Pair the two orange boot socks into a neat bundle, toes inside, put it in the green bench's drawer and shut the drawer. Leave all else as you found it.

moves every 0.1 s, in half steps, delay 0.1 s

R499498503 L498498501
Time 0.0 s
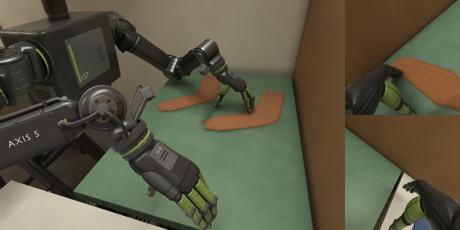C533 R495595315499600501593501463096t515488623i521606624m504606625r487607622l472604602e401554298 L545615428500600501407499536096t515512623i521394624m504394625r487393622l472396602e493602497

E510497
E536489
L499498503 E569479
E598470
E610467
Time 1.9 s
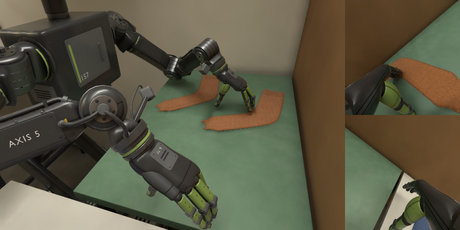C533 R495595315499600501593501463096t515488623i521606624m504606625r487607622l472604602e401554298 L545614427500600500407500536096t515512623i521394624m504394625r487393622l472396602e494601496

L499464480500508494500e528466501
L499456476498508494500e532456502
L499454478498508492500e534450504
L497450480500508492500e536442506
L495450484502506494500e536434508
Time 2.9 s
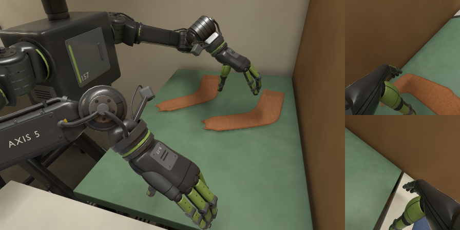C533 R495595315499600501593501463096t515488623i521606624m504606625r487607622l472604602e401554298 L545591418512599503412509546096t515512623i521394624m504394625r487393622l472396602e510571500

L501458528504492498500e505416526
L502460536504488500500e499416528
Re502498500 L506460542502484500500e493416530
L506462548502482502500e486422531
L505462552500480502500e480424533
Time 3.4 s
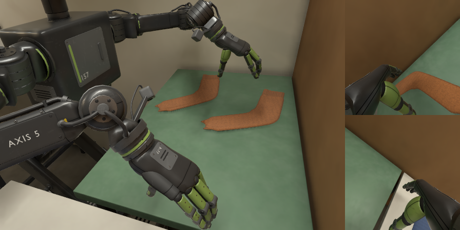C533 R495595315499600501593501463096t515488623i521606624m504606625r487607622l472604602e401554298 L547581426513599508408510538096t515512623i521394624m504394625r487393622l472396602e511548507

L505466554498480502500e476434533
L503468554496478504500e474444533
L501472554496478504500e472450531
L501474552494478504500e470454531
L500476548494478504500e471460529
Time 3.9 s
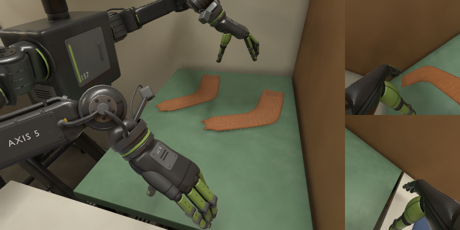C533 R495595315499600501593501463096t515488623i521606624m504606625r487607622l472604602e401554298 L548573440509599508402508520096t515512623i521394624m504394625r487393622l472396602e504531516

L498478544494480504500e473468525
L496482538494484504500e477476521
L496484532494486504500e479480519
L497488526494488504500e483486515
L497490520496490502500e487490511
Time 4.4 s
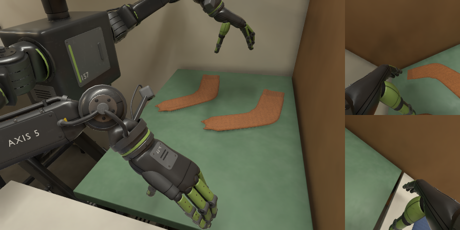C533 R495595315499600501593501463096t515488623i521606624m504606625r487607622l472604602e401554298 L547568450505600503400505502096t515512623i521394624m504394625r487393622l472396602e497523523

L497492514496494502500e490492509
hold
L498498502500498500500
hold
hold
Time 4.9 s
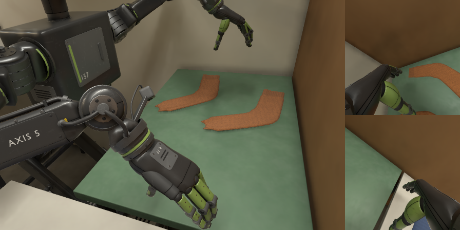C533 R495595315499600501593501463096t515488623i521606624m504606625r487607622l472604602e401554298 L547567453503600500400503497096t515512623i521394624m504394625r487393622l472396602e495521525

L498498502
hold
L496496504
hold
L498496502
hold
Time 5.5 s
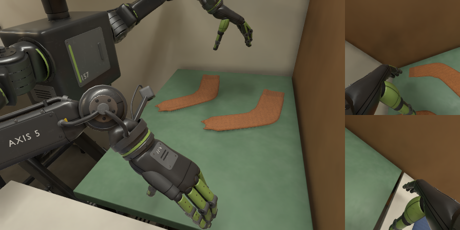C533 R495595315499600501593501463096t515488623i521606624m504606625r487607622l472604602e401554298 L547566453503600500400503497096t515512623i521394624m504394625r487393622l472396602e495521525

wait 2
R504498508500498500500
R517498529502492498500
R535498562504480496500e540500504
R549500597504470494500e560490507
R558498627504462492500e576480512
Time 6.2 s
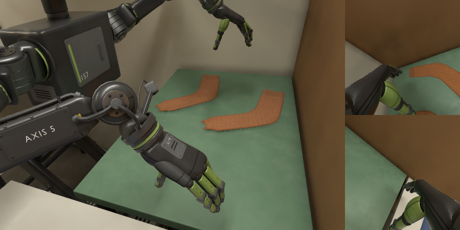C533 R501595324501600503596500473096t515488623i521606624m504606625r487607622l472604602e405554298 L547566453503600500400503497096t515512623i521394624m504394625r487393622l472396602e495521525

R555498649504456494500e591474521
R546496660502452494500e597464529 Le500500500
R534500660500452496500e594454537
R519500649496454496500e590450544
R506504628494458498500e576450546
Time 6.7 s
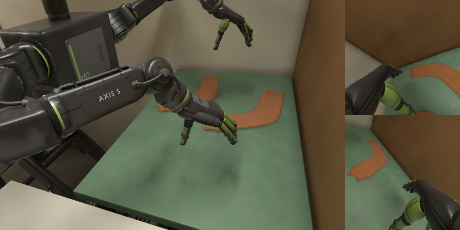C533 R514595364503600505599496514096t515488623i521606624m504606625r487607622l472604602e429546305 L547567453503600500400503497096t515512623i521394624m504394625r487393622l472396602e495521525

R497508602494466500500e560454543
R492510574496474500500e542466534
R492504546498484500500e527472525
R495502520498492500500
hold
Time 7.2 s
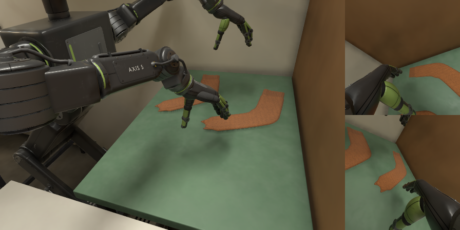C533 R513597386503600501592497538096t515488623i521606624m504606625r487607622l472604602e444535315 L547566453503600500400503497096t515512623i521394624m504394625r487393622l472396602e495521525

R498498498
hold
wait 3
R496496500
hold
R496496498
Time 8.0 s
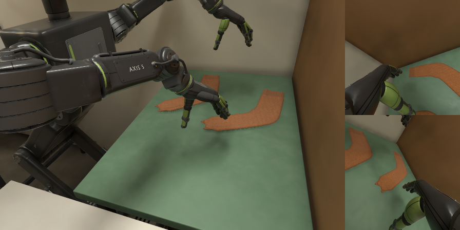C533 R513597386503600501592497539096t515488623i521606624m504606625r487607622l472604602e444534315 L547566453503600500400503497096t515512623i521394624m504394625r487393622l472396602e495521525

hold
hold
R500500506500502500500t500505501i500495501m500494500r500494500l500496502 L508506500500496500500t500495501i500505501m500506500r500506500l500504502
R503502512500504500500t500512501i500488501m500488500r500488500l500491505 L520516501500490500500t500489501i500512501m500512500r500512500l500509505
R507506516500504500500t500512501i500486501m500488500r500488500l500492504 L532526500500486500500t500488501i500514501m500512500r500512500
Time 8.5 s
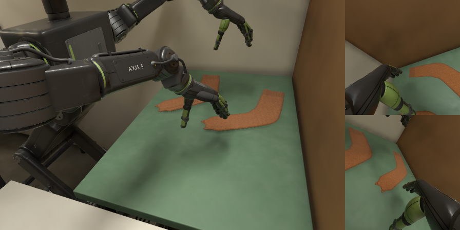C533 R513597386503600501592497538096t515489623i521605625m504605625r487606622l472604603e445534315 L548567454503600500400503496096t515511623i521395625m504395625r487394622l472396603e495521525

R507506516500506500500t500513500i500488500m500488500r500488500l500494503 L540530500500484498500t500487500i500512500m500512500r500512500
R509508520500506498500t500512500i500489500m500488500r500488500l501492503 L544532502500482498500t500488500i500511500m500512500r500512500l501508503
R509508522500508498500t500513500i500489500m500488500r500488500l501492503 L544532502500480500500t500488500i500511500m500512500r500512500l501509502
R509508524500508500500t500513500i500489500m500488500r500488500l501490502 L544534500500480500500t500487500i500511500m500512500r500512500l501510502
R511508527502508500500t500511500i500489500m500488500r500488500l500487500 L544534500500482498500t500488500i500511500m500512500r500512500l500514500e522504467
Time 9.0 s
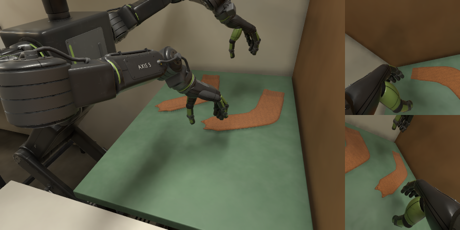C533 R516600391503600501594497533061t515509624i521584626m504585625r488585622l472591609e450536320 L559576454503600501402503480061t515492624i521416626m504415625r488414622l473410609e500523519

R513510527500510500500t500510500i500495500m500489500r500490500 L544536502500482498500t500490500i500505500m500511500r500510500l500512500
R511510527500510498500t500502500i500495500m500495500r500495500l499491499 L544536502500482498500t500498500i500505500m500505500r500505500l500505500
R511510529500508498500t500502500i500496500m500497500r500497500l500495500 L542538500500482500500t500498500i500504500m500503500r500503500l500504500
R511510527500508500500i500498500 L542536500500482500500i500502500
R511510527500510500500t501510498i500495499m500496499e524504531 L542536500500482498500t501489498i500506499m500504499
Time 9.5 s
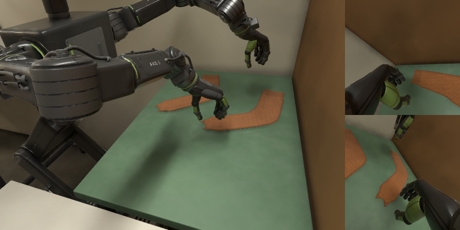C533 R520603399503600501597496525038t515520624i521573626m504573625r488573622l472575609e457538327 L571586455503600501407503464038t515481624i521427626m504428625r488427622l473423609e506526510

R511510527500510498500t500504499i500497499m500499499e524504533 L540538502500482498500t500497500i500503500m500501500
R511508527500508498500t501510498i500493499m500497499 L540538502500482498500t500490498i500506499m500503499
R511508523500508500500t499496501i500502501m500501501 L540536500500482498500t499504501i500498500m500498500
R509508520500508500500i500503501 L540538498500482498500
R507506518500506500500m500502501 L540538500500484500500m500498501
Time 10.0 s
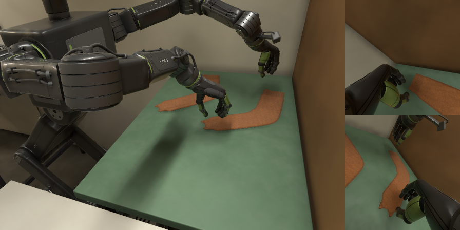C533 R523606406503600500598497517025t516528623i521567625m504569625r488572622l473574609e463540335 L583597455503600502414503449026t515472623i521433625m504431625r488428622l473426609e511532499

R505504516502506500500 L536534500500486500500e514526451
R503504514 L530528499500486498500e510522454
R504502510500504498500 L522520501500488498500
R502500508 L514514501
L506504500500498498500
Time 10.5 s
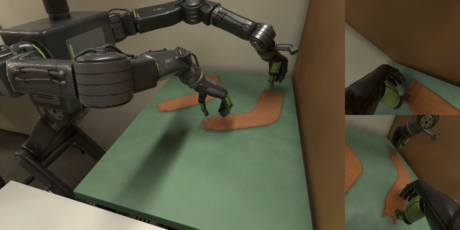C533 R526608410503600501599496512034t515522624i521571626m504571626r488572622l473574609e466541339 L592607456502600502422503437034t515478624i521429625m504428626r488428622l473426609e515539488

hold
hold
hold
hold
L498496498
L498496496
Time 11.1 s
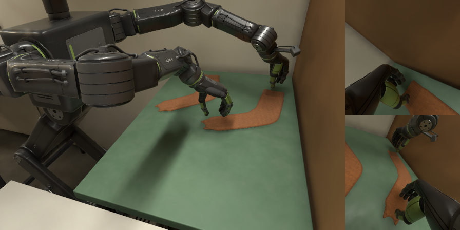C533 R526608411504600501599496512034t515522624i521571626m504571626r488572622l473574609e466542340 L594608456503600502423504437034t515478624i521429625m504428626r488428622l473426609e515540487

hold
hold
hold
R496508498 L496506500
R496524496 L494522502500498500500
R496534496 L492532502
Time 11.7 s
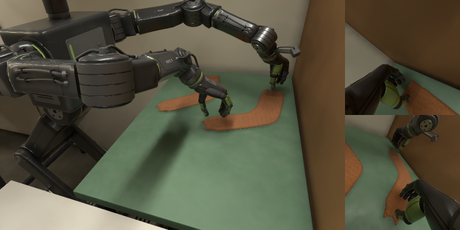C533 R525609411504600501599496512034t515522624i521571626m504571626r488572622l473574609e466542340 L593609455503600502423504437034t515478624i521429625m504428626r488428622l473426609e515540486

R496532496 L494532502
R496524496 L494524502
R498516498 L496516502
R498510498 L496510500
R496506500 L498504500
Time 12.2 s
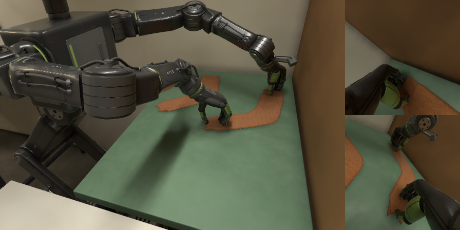C533 R525616410504600501599496512034t515522624i521571626m504571626r488572622l473574609e466547340 L593617456503600502423504436034t515478624i521429625m504428626r488428622l473426609e515544486

R496504500 L498500500
L498500498
L498502498
R498502498
Rt501505501i500494500m500494500r500495500l500495500 L496504498t501494500i500504500m500506500r500505500l500505500
R502502500t501505500 L494502498
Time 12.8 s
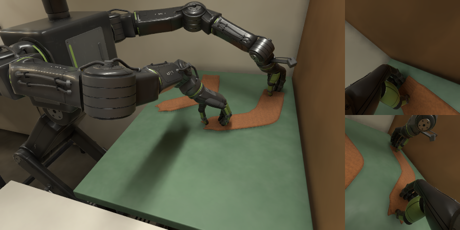C533 R525617410504600501599496512034t514522624i521571626m504571626r488572622l473574609e467548340 L593617456503600502423504436034t514478624i521429625m504428626r488428622l473426609e515545486

R504502500i500494500m500494500r500495500l500495500 L492502496i500504500m500506500r500505500l500505500
R506502500t500506500i500493500m500494500r500495500l500495500 L492502498t501495500i500504500m500506500r500505500l500505500
R504502500i500494500m500494500r500495500l500495500 L492502496t500496500i500504500m500506500r500505500l500505500
R504502500t500504500i500494500m500494500r500495500l500495500 L492502496t500496500i500504500m500506499r500505500l500505500
R504502500t500505500i500493500m500494500r500495500l500495500 L492502496t500496500i500504500m500506499r500505500l500505500
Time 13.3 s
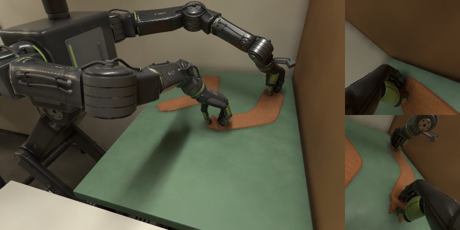C533 R527617410504600501599496512018t515529625i521562626m504562626r488564622l472566609e467548340 L591617455503600502423503436019t515471624i521435625m504438626r488436622l472434609e515545486

R504502500t500505500i500493500m500494500r500495500l500495500 L492502496t500496500i500504500m500506500r500505500l500505500
R504500500t500505500i500493500m500494500r500495500l500495500 L492500496t500496500i500504500r500505500l500505500
R504500500t500505500i500493499m500494499r500494500l500495500 L492500496t500497500i500505500m500505500r500505500l500505500
R504502500t500506499i500493498m500494499r500494500l500495500 L492500496t500497500i500505500m500505500r500505500l500505500
R504500500t500506500i500494499m500494500r500494500l500495500 L492500496t500497500i500505500m500505500r500505500l500505500
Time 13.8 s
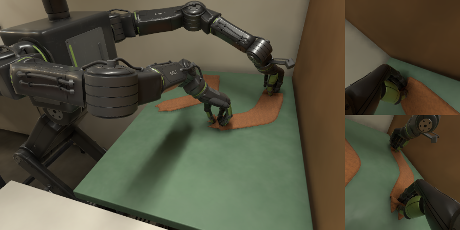C533 R529617411504600501599496512003t515535625i521553626m504554626r488557622l472558609e467548341 L590617454503600502423503436006t515464624i521441625m504445626r488443622l472441609e515545486

R502500500t500506500m500495500r500494500l500495500 Lt500497501i500505500m500505500r500506500l500505500
Rt501509498m500498499r500494500l500494500 L496502498t500497500i500505500m500505499r500506500l500505500
Rt503526490i498486495m501493496 L496502498t500495500i500506500m500505499r500505500l501505500
Rt505540479i497478489m501488493 Lt500493500i500507499
Rt506543476i497475488m501487493 Lt500497499m500503498
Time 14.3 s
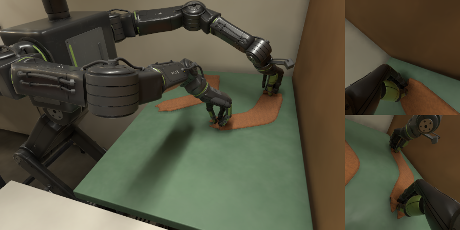C533 R529617411504600501599496512000t515537625i521551626m504551626r487548622l472550609e468548342 L590617453503600502423504436000t515462625i521446626m504449627r487451622l472449609e515545486

Rt506542476 Lt502481493i499512496m501508496l500501500
Lt504466484i498520492m501513494
Rm500486493 Lt506456475i497525488m502515492
Rt506542476
L496502500
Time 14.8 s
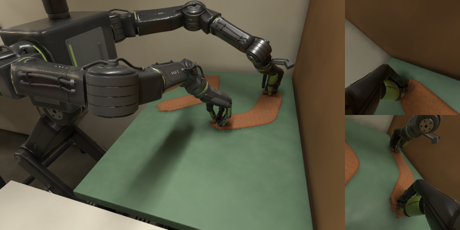C533 R530617411504600501599496512000t515538625i521550625m505550626r488547622l472549609e468548342 L590617453503600502423504436000t514461625i520448626m502451626r487453622l472451609e515545486

Ri497476487
hold
R498498500 L496498500
R496478502t506542476 L494478502
R492454506 L492456506
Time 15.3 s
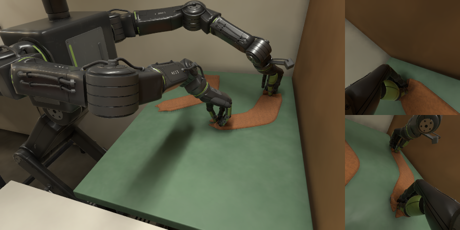C533 R529616411504600501599496512000t515539625i521550626m504549626r488547622l472549609e468548342 L589617453503600502423503436000t515461625i521448626m503451627r487453622l472451609e515544486

R490438507 L492438508
R490436507 L490434509
R492442508e498466502 L492440508
R494454506e500466508 L494452506
R496472504e500484504 L496472504
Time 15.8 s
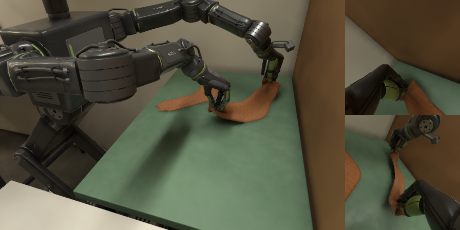C533 R528602413504600501599496512000t515539625i521551626m504549626r488547622l472549609e467540341 L588602455503600502423504436000t515461625i521448626m503451627r487453622l472451609e514538492

Re500500500
hold
hold
hold
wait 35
B498500503
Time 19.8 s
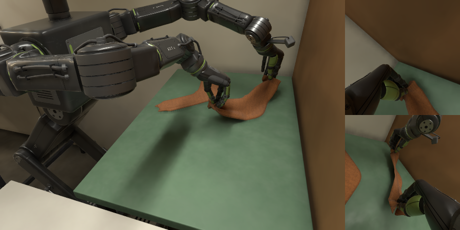C533 R528600413504600501599496512000t515539625i521551626m504549626r488547622l472549609e467538342 L588600456503600502423504436000t515461625i521448626m503451627r487453622l472451609e514536493

B490498516
B477494534
B467492549
B463491554
B466492550
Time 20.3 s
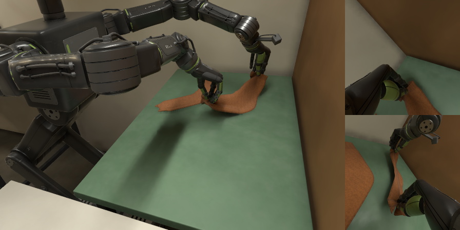C533 R521600425503600501598497520000t515539625i521551626m504549626r488547622l472549609e466538348 L577601473502600503429503430000t515461625i521448626m503451627r487453622l472451609e499536503

B476494537
B489497518
hold
hold
hold
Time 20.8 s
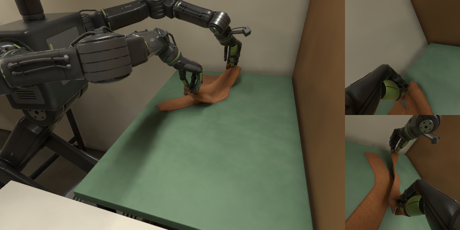C533 R509599439504600501595496531000t515539625i521551626m504549626r488547622l472549609e464538357 L559600492502600503437504422000t515461625i521448626m503451627r487453622l472451609e480536513

hold
hold
hold
hold
hold
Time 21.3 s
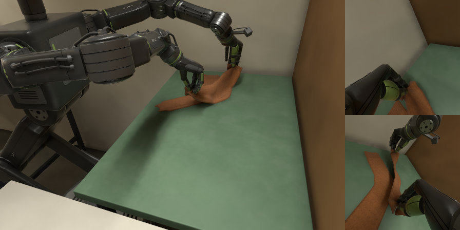C533 R509599439504600501595496531000t515539625i521551626m504549626r488547622l472549609e464538357 L560600493502600503437504422000t515461625i521448626m503451627r487453622l472451609e480536514

hold
hold
hold
hold
hold
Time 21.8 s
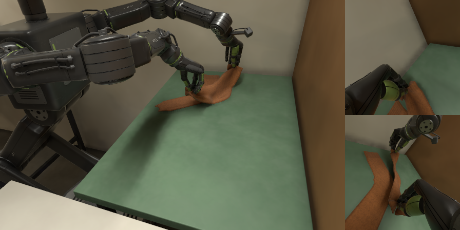C533 R510600439503600501595496531000t515539625i521551626m504549626r488547622l472549609e464538357 L560600492502600503437504422000t515461625i521448626m503451627r487453622l472451609e480536514

hold
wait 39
R473498501500498500500 L472496505500498500500
R447498505500494500500 L443496513500494500500
R430500507500492500500 L421496517500492500500
R428504509500492500500 L417498518500492500500
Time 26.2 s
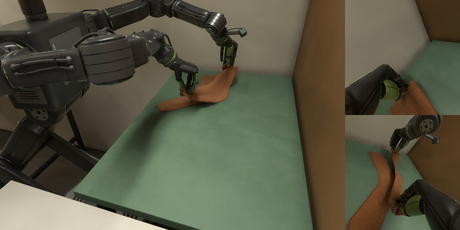C533 R503600440503600502594496533000t515539625i521551626m504549626r488547622l472549609e464538356 L553600494502600503439504421000t515461625i521448626m503451627r487453622l472451609e478535518

R440514510e502502507 L431510520500494500500e475496541
R458524512 L450520518500496500500
R472530514 L467530516
R478534513 L476536515501498502500
R481534512 L480534514
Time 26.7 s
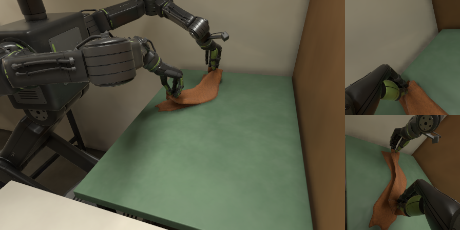C533 R491605443503600502593496536000t515539625i521551626m504549626r488547622l472549609e464540357 L538605499503600503442504418000t515461625i521448626m503451627r487453622l472451609e472535530

R483528510t506541477i497475487r500501500 L483528512t506458476
R486516505t504529486i498485493m501496496r499507501l499506501 L487516509t504470485i498515493m502505495r499494501l498494501
R490504499t501503496i500505499m500512500r499516501l498515501 L497502505t501496496i500494499m501490498r500486501l498484501
R491498496t500485500i499518501m500525502r499523500l500521500 L501496504t500516499i500483499m500477501r499478500l499477501
R493498496t499479500i498517499m500521500r500517500 L503498505t501521500i503482500m500482500r500483500l501483500
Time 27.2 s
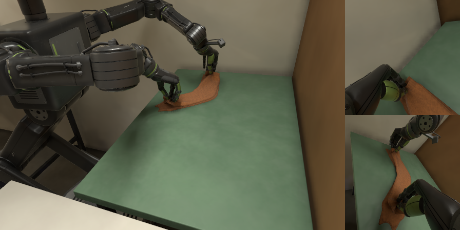C533 R487611445503600501593496536000t515541623i523554626m504555625r487557623l470558610e465544360 L536611502502600503443504418000t515459624i519444626m504445625r487444623l470442610e470538532

R493498496t500478501i498519499m500515499r501508499 L503498505t500522501i501483499m500484500r501491499l501491499
R491498496t500490500i499509499m500504498r501505499l501507499 L501496504t500509501i501493500m501495499r501494499l502494499
R491498496t500498500 L501496502t500502500l501496499
R493498496m500499500 L501496502t500499500i500501500
Ri500499500
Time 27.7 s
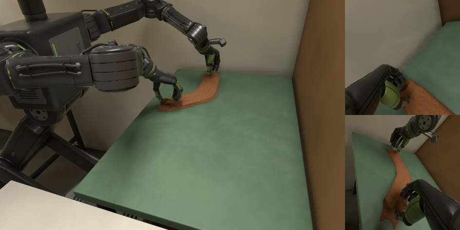C533 R486611445503600502593496536038t515520624i521573625m504573625r487572621l472575609e465545359 L537611503502600503443504418038t515480624i522427625m504427626r488428621l472426609e470538533

Rt500501500
hold
L498498500
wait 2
R497464497t500499500i500501500m500502500r500502500l500501500e498474501 L488486489t500505500i500494500m500495500r500494500l500494500
R496432493t500501500m500500501r500501500l500500501e493450494 L477476476
R494428474500510500500t500500501i501500500m500500501 L468468463500502500500
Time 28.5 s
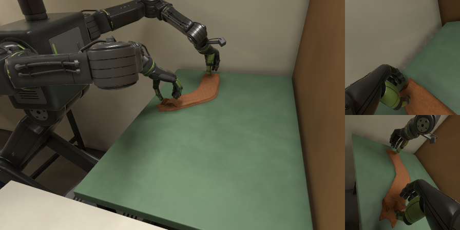C533 R486606444503600502593496536037t515521624i521573625m504573625r487573621l472576609e465543359 L536609502502600503443504418041t515481624i521425625m504425626r488425621l472422609e470538533

R491444452500522500500i500499500m500499500r500499500l500499500 L460472455500504500500l500499500e502482492
R490460434500530500500 L455482449500510500500e501486494
R490472423500534500500 L452492447500514500500e501490496
R489476421500538500500 L452500445500516500500
R489476419500538500500t500500499 L452502445500516500500
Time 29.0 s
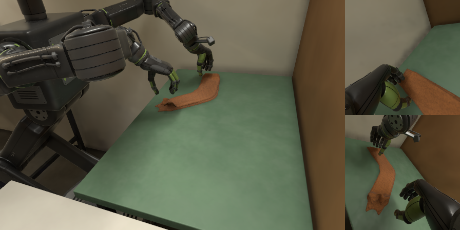C533 R484594429504600501599496513036t515521625i521572625m504572625r487573621l472575609e461533350 L525605490503600503436504423047t515484624i521422625m504422626r488422621l472420609e470534532

R488478418498538500500 L452502447500518502500
R488480418498538500500 L452502447500518502500
R488482418500538500500e472482456 L452502447500516500500
R490482417500538500500 L452504447500516500500
R490482417500538502500 L452504445500516500500e518494469
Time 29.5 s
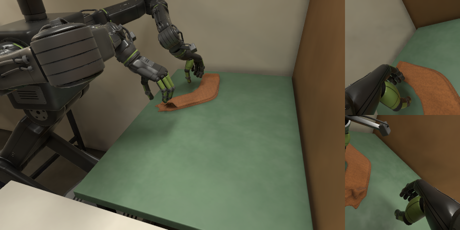C533 R481589407504600500597496478036t515521624i521572625m504572625r487573621l472575609e454530338 L513606476503600502425504434047t515484624i521422625m504422626r488422621l472420609e473534528

R489484419500538502500 L452502445500516500500e519492466
R489486419500538500500 L452502447500516500500e518494461
R488488418498538500500e461486457 L452504447501516502500
R488488418498538500500e458474463 L452502447501516502500
R489490419500538500500e455478464 L452502447500516500500
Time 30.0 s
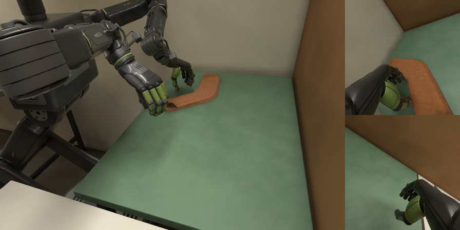C533 R478585385503600498583496445036t515521624i521572625m504572625r487573621l472575609e445527326 L500607461503600502416504446047t515484624i521422625m504422626r488422621l472420609e477533518

R489492421500536500500e453478467 L451504448500518500500
R489492421500536500500e452482469 L452502447500518500500
R489490421500538500500e454488470 L454502451500516500500
R489492421498538501500e455486472 L459502457500512500500
R490492434498532501500e462490478 L468502465500510502500
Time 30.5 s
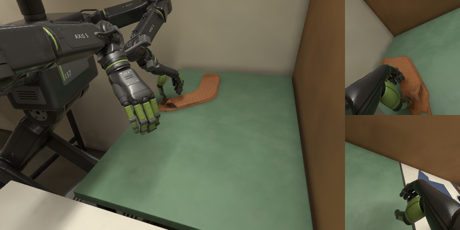C533 R476584363502600498560497420036t515521624i521572625m504572625r487573621l472575609e432522316 L488608447504600502409504459047t515484624i521422625m504422626r488422621l472420609e483533505

R494492451500524500500e471500482 L477502478500508502500
R496494474500512500500 L488500491
R498498493498504500500
L500498502498500500500
hold
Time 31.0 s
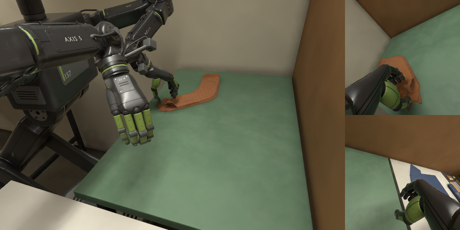C533 R475583354502600497547497412036t515521624i521572625m504572625r487573621l472575609e425521313 L484609443503600502407504463047t515484624i521422625m504422626r488422621l472420609e484534498

hold
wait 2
R499496504
L499500504
hold
hold
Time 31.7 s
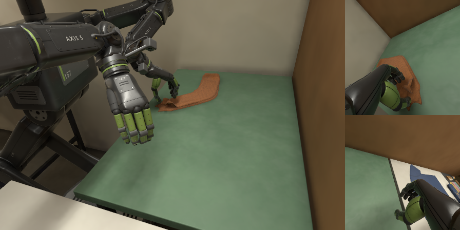C533 R475583354502600497547496412036t515521624i521572625m504572625r487573621l472575609e426521313 L484609443503600501407503463047t515484624i521422625m504422626r488422621l472420609e484534499

hold
L498506501500500498500t500503500i500498500m500497500r500497500l500497500
L497520503501502496500
L496528507503502495500r500498500
L498526508t500501500
L499522506501500496500
